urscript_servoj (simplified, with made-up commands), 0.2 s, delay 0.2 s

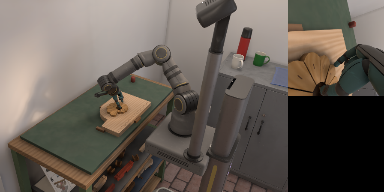R joints -151 -47 -121 102 -69 96 118, 434 2 59, -35 -12 -93, 32 -95 0, 31, tips 12 8 104, 12 67 105, 5 37 58. Torso joints 569. Base. Camera -277 1124 948, 38 -76 -53, -87 -49 7
servoj([-2.6383, -0.8177, -2.1102, 1.7823, -1.2019, 1.6720, 2.0511])
rq_move(156)
set_thumb([0.012, 0.008, 0.104])
set_index([0.012, 0.067, 0.105])
set_middle([0.005, 0.037, 0.058])
set_torso([0.569])
set_base([0.000, 0.000, 0.0000])

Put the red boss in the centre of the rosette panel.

servoj([-2.5249, -0.7228, -2.0564, 1.7748, -1.1867, 1.6620, 1.9507])
rq_move(168)
set_thumb([0.013, 0.012, 0.104])
set_index([0.013, 0.066, 0.105])
set_middle([0.005, 0.037, 0.062])
